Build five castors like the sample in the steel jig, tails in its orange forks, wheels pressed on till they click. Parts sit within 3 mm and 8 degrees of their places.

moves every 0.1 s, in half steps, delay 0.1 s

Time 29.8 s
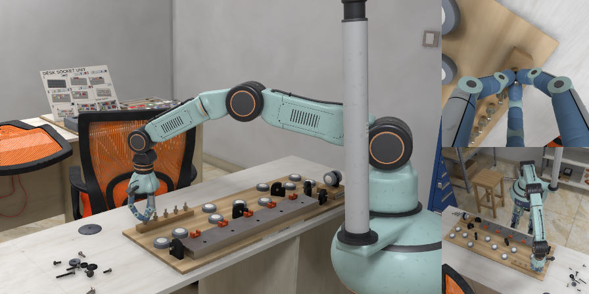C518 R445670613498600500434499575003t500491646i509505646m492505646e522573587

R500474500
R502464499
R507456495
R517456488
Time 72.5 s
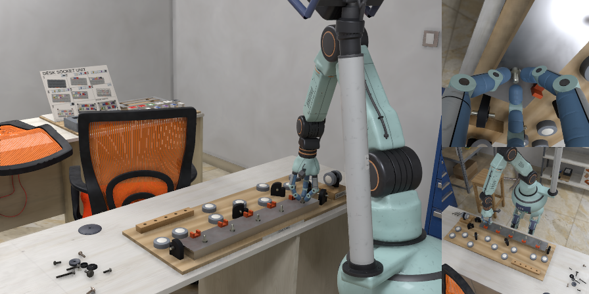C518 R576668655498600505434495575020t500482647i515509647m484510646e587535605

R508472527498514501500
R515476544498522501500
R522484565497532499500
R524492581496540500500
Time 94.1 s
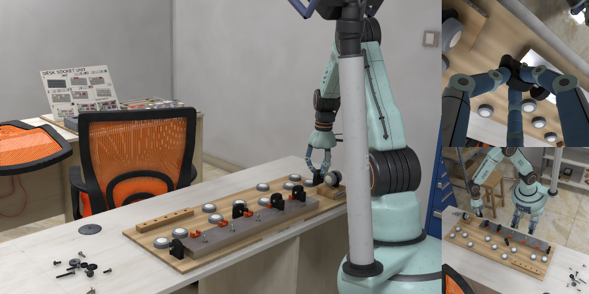C518 R590648666499600501431500428015t500485646i513507647m486507646e595530602

R430466445498556501500
R423486440500562500500
R418496437498568501500i494498498m506499498
R415500435498570501500
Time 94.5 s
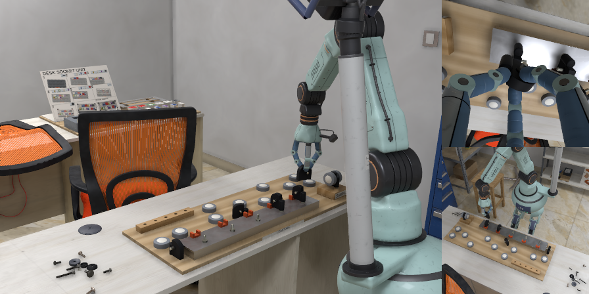C518 R574642654500600502406500465015t500485646i513507647m486507646e592525590

R414502433498570501500
R414500433499570503500
R417502434499570503500
R420506437499568503500
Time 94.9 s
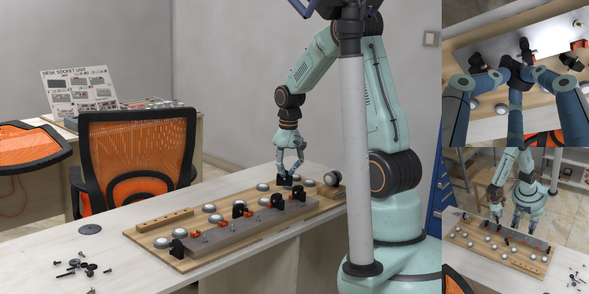C518 R555642639500600502402500518015t500485646i514507647m486508646e589523583

R423512440499564503500
R428526444499558503500
R440540452499548503500
R454548464498538501500
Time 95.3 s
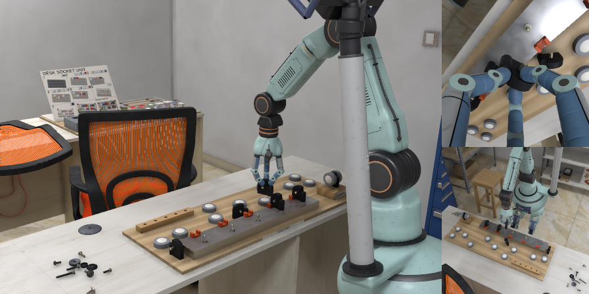C518 R539646626500600502420499560015t500485646i514507647m486508646e585523581

R465548474498528501500
R478536484499518503500
R487522490499510503500
R495510493499506503500
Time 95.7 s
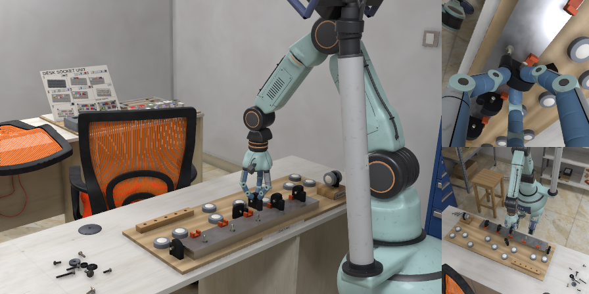C518 R532655621500600501433499574015t500485646i514507647m486508646e577527584

hold
hold
R501502502
R501504502499500503500
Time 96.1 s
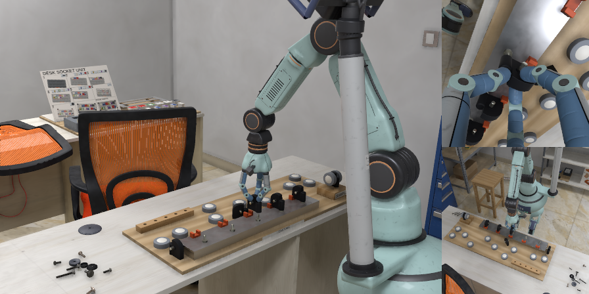C518 R532655621499600501434499575015t500485646i514507647m486508646e576528584

R501508502500500504500
R500510500
R499510498
R499510498
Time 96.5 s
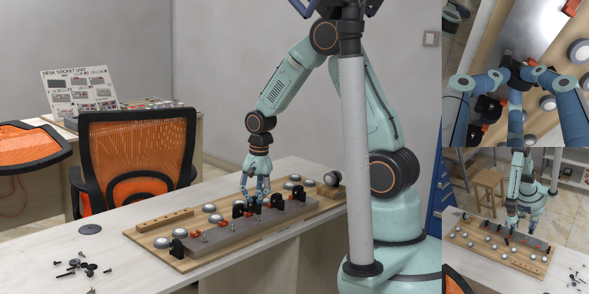C518 R532657621497600501434498575015t500485646i514507647m486508646e576528585

R500510500
R502510499
R502512499
R500512500
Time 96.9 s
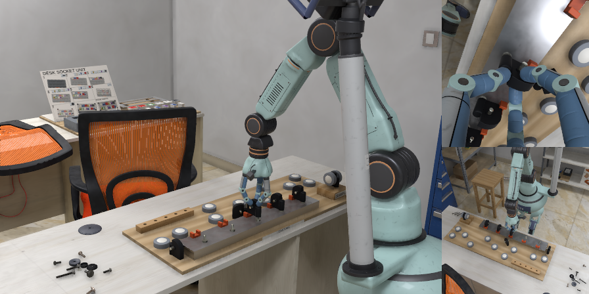C518 R532660621497600501434497575015t500485646i514507647m486508646e575529586

R500510500
hold
hold
hold
R498502501t500502499i496499498m503499499
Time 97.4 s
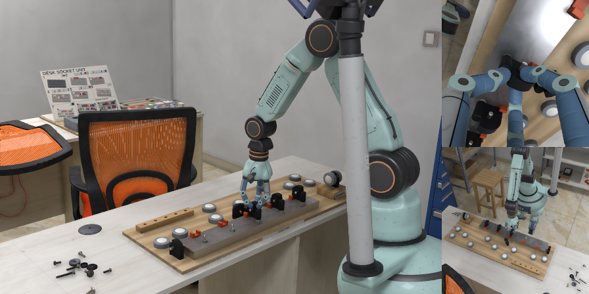C518 R532661621497600501434498575015t500485646i514507647m486508646e574530587

Rt500501500i499500500m501500500
R500500500t500498500i502501500m498501500
R500498500t500495500i504502500m496502500
R500494500t500495500i504502500m496503500
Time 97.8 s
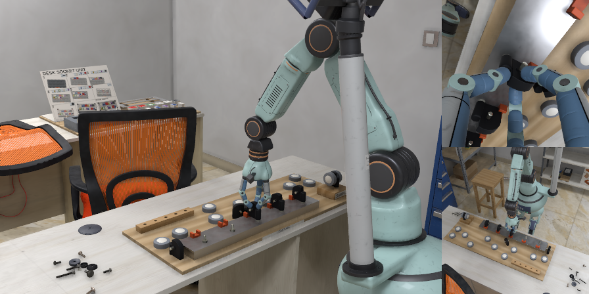C518 R532661621497600501434497575018t500484646i515508647m485509647e574530587

R500486500i504503500m497502500
R499478503500496500500t500498500
R496470506500490500500
R493470514500478500500t500499500
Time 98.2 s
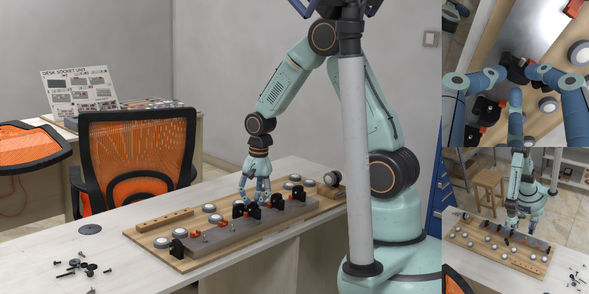C518 R532658621497600501432497574027t500479646i519511647m482511647e575529586

R486474523500464500500
R478482534501448497500
R474494540501438497500
R473510542501434497500
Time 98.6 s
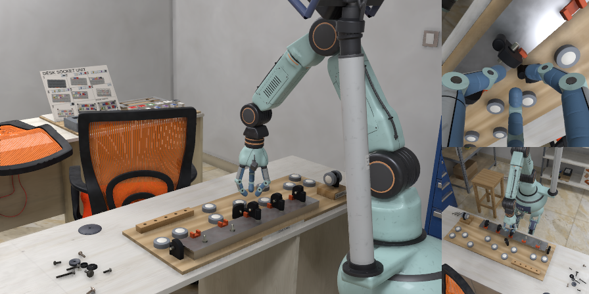C518 R528653627498600500412498548027t500479646i519511647m482511647e576528586

R476522541501436497500
R480530535502444499500
R483534527502456499500
R487530516502470499500
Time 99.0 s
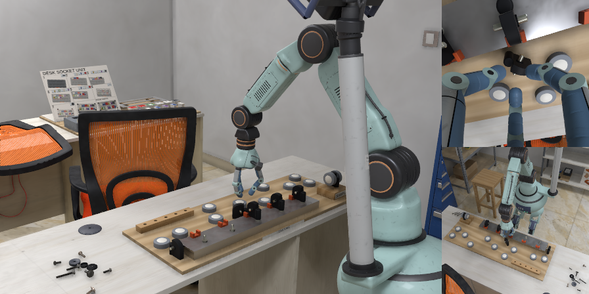C518 R523658635499600500400499505027t500479646i519511647m482511647e570534592

R493522509500482500500
R498512505
hold
hold
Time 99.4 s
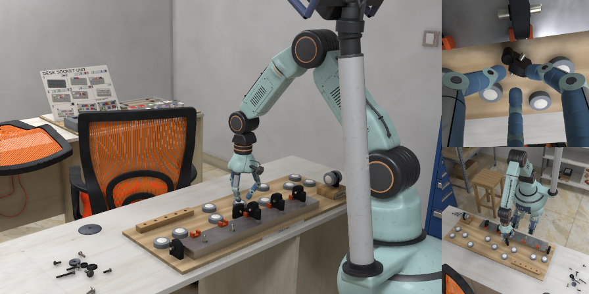C518 R522662637500600500400500494027t500479646i519511647m482511647e567538596

hold
R500508500
R499518498500498500500
R499528498
R500532500
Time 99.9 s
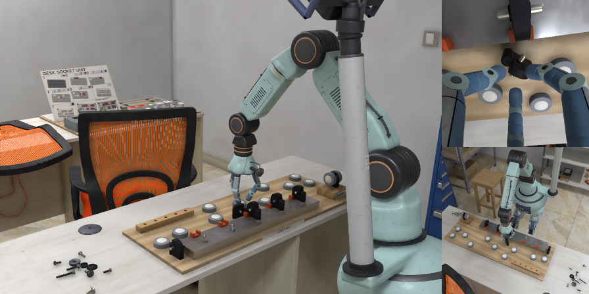C518 R522664637500600500400500493027t500479646i519511647m482511647e566539596

R500526500
R500516500
R500510500
hold
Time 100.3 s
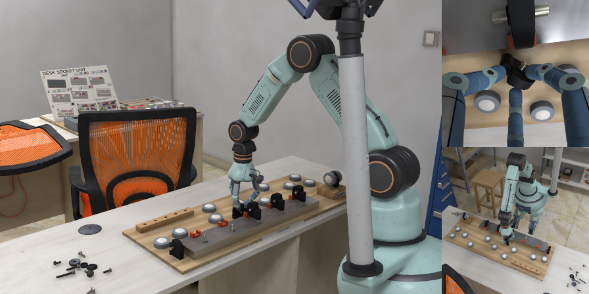C518 R522669637500600500400500493027t500479646i519511647m482511647e564542598

hold
hold
Rt500504500i495497499m504497500
hold
Ri495497500m504497500
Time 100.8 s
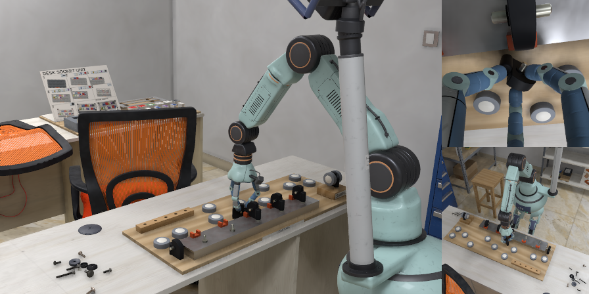C518 R522670637500600500400500493024t500480646i517510647m483510647e564542599

Rt500504500i496497500m505497500
Rt500504501i496497500m505498500
Ri499500500m501500500
Rt500501499i496498498m504498498
